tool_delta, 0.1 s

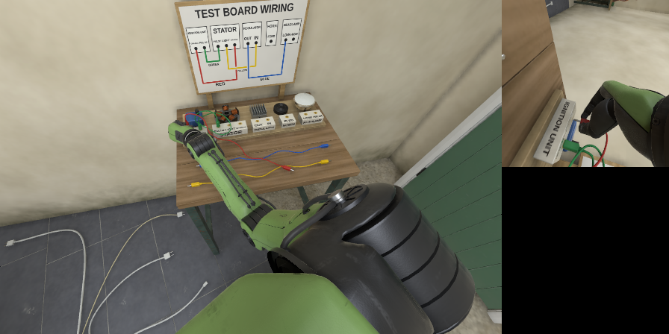R -244 543 575, 3 41 91, -100 -5 5, 2, tips 12 33 124, 16 56 126, 6 44 70, -10 41 62. Base. Camera 613, 0 81 58, 100 0 0

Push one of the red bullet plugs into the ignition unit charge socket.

R488494488501510511499t501507498i501494498m500500499r500501498 B500500500
